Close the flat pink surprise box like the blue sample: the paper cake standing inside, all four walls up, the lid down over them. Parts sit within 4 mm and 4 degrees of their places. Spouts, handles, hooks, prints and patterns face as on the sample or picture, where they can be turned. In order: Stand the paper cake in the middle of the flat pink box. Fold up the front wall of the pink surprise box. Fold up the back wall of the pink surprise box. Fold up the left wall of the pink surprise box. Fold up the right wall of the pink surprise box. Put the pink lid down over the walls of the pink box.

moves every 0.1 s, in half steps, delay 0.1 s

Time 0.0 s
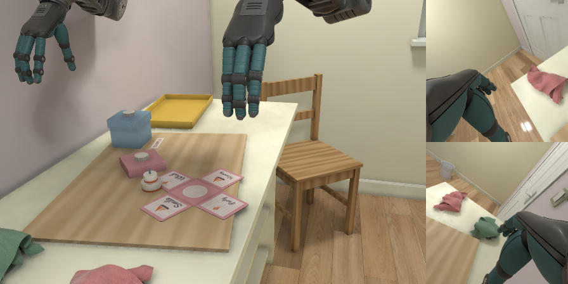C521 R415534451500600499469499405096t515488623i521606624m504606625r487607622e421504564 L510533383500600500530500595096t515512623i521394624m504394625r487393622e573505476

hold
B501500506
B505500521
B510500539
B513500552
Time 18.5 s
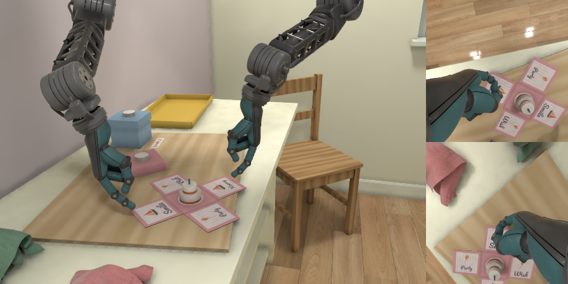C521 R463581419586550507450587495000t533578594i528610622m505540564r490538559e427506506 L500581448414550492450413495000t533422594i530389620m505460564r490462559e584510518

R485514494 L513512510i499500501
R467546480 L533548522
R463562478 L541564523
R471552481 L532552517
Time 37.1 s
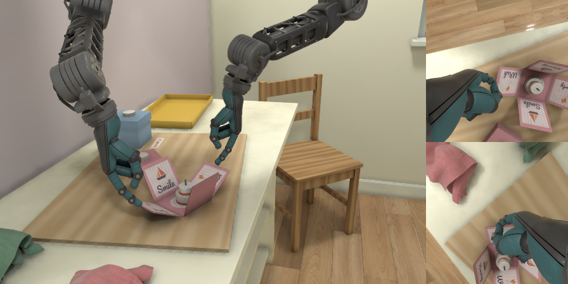C521 R468579416586551507449586494000t533578594i530611620m505540564r490538559e426504501 L492579460414551492449414494000t532422594i528386620m505460564r490462558e587509519

R478560470i496495502 L527556533i504507502
R477564470i497496502 L527562535i502506502e514496512
R483540479i501501500 L517540521i499501501
Ri502503499 Li497498500
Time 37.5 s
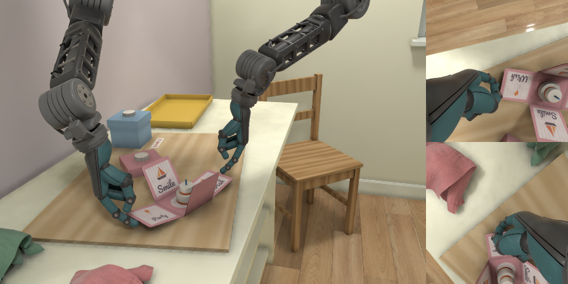C521 R464590410586550508451587495000t533578594i526607622m505540564r490538559e430501489 L497590466414550492450413496000t532422594i531393622m505460564r490462558e589508522

Ri503503499 L500502502
hold
L500496500
L499480496500504502500
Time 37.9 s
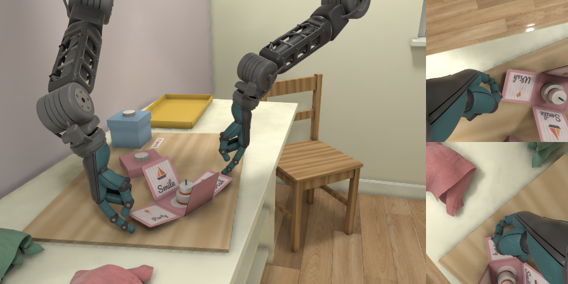C521 R464590410586550508450587495000t533578594i529610621m505540564r490538559e430501489 L497590467414550492450413496000t532422594i529390622m505460564r490462558e589508522

L498466489499506504500
L491470470499504506500
L475484451501502508500
L464500433500500512500
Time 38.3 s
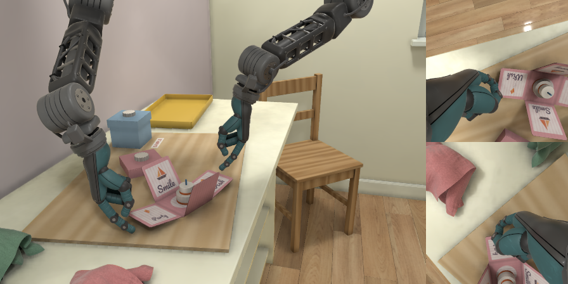C521 R464590410586550508450587495000t533578594i529610621m505540564r490538559e430501489 L494585461412546494454411497000t532422594i529390622m505460564r490462558e589509518

L461510427498500514500e465510440
R500500500 L463516429498500510500
L465518438499500506500
L470512461
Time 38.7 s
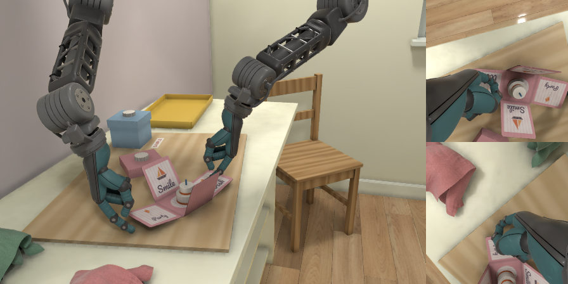C521 R464590410586550508450587495000t533578594i529610621m505540564r490538559e430501489 L486587446408539494461408498000t532422594i529390622m505460564r490462558e580510507

L481506481
L487504492
L491502494
L493500495
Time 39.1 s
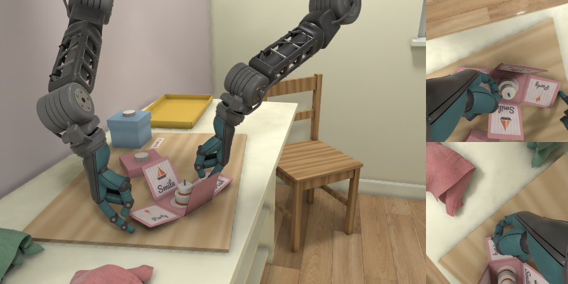C521 R464590410586550508450587495000t533578594i529610621m505540564r490538559e430501489 L482588443408539494461408498000t532422594i529390622m505460564r490462558e576510504

L496500497
hold
hold
hold
R500500502500504500500 L500498510
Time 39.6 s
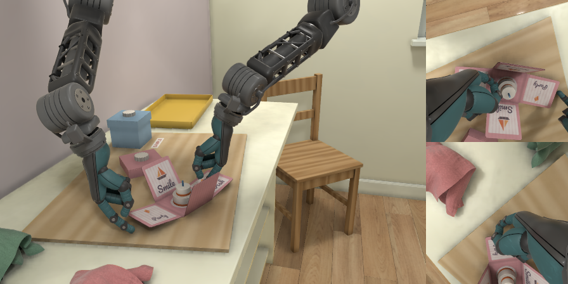C521 R464590410586550508450587495000t533578594i529610621m505540564r490538559e430501489 L482588443408539494461408498000t532422594i529390622m505460564r490462558e576510503

R499498504500506500500 L499494518
R496500510 L484496524
R492500511500502500500 L466498521
R492500513 L459504514
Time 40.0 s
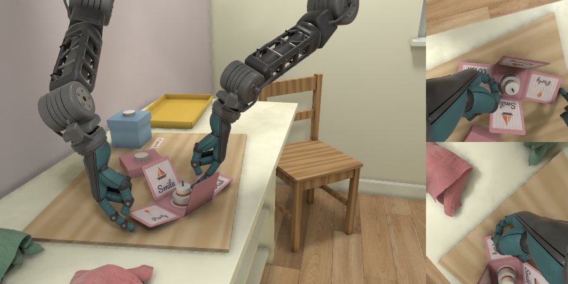C521 R463590412586550505450587497000t533578594i529610621m505540564r490538559e429502492 L478587447408539494461408498000t532422594i529390622m505460564r490462558e574511506

R494500515 L467510505
R498500512 L482512497
R498502512 L494510497
R504502511 L502508500
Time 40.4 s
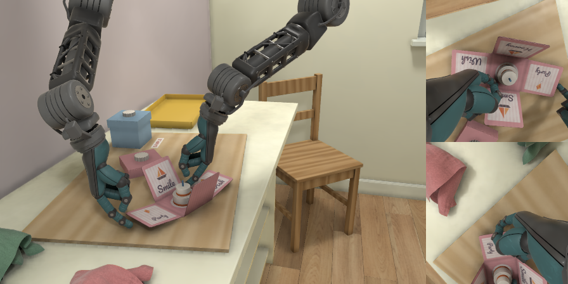C521 R462590414586550505450586497000t533578594i529610621m505540564r490538559e428503495 L474590448408539494461408498000t532422594i529390622m505460564r490462558e570511505

R507502509 L504508501
hold
hold
R500500500
Li501496498
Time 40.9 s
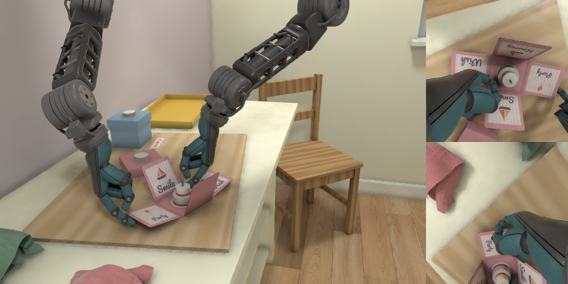C521 R463590415586550505450586497000t533578594i529610622m505540564r490538559e428504496 L474590448408539494461408498000t532422594i528393622m505460564r490462558e570511505

hold
R502500502 Li501495498
R503498505 Li501494498
R505492507
R507486507 Li501493497
R510476512
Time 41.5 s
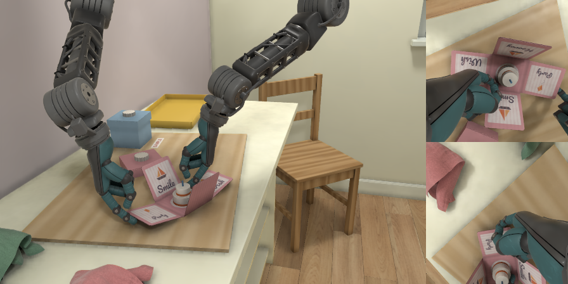C521 R464589417586550505450586497000t533578594i529610621m505540564r490538559e427504499 L474590448408539494461408498000t532422594i528393622m505460564r490462558e570511505

R513466518 Li501493497
R520458526
R529458533
R532464538i499500500
